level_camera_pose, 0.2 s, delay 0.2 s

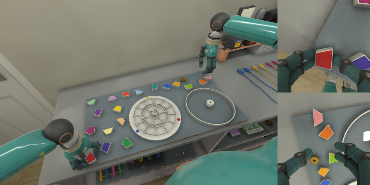R 310 472 584, -1 100 0, 15 0 -99, 42, tips 0 -31 146, 12 28 147, -12 28 147. L -254 559 170, -1 100 0, 75 1 66, 37, tips 0 27 145, 12 -26 146, -12 -26 146. Base. Camera 591, -7 73 68, 100 9 0
R578618396499600500515500401042t500500500i500500500m500500500 L436640293499600500575501566037t500500500i500500500m500500500 B500500500

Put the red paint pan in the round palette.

L437640293499600500575501566027t500493499i500505500m500505500
